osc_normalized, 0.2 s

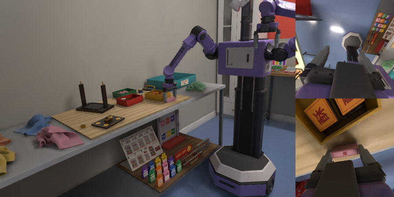R 465 -377 41, 0 0 -100, -98 20 0, 84. L 350 240 409, 0 0 -100, 0 -100 0, 94. Base. Camera 1661 660 510, -65 -70 -28, -72 69 -8

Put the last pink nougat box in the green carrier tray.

[0.000, 0.000, 0.000, 0.000, 0.000, 0.000, -0.57, 0.000, 0.000, 0.000, 0.000, 0.000, 0.000, -1.00, 0.000, 0.000, 0.000]
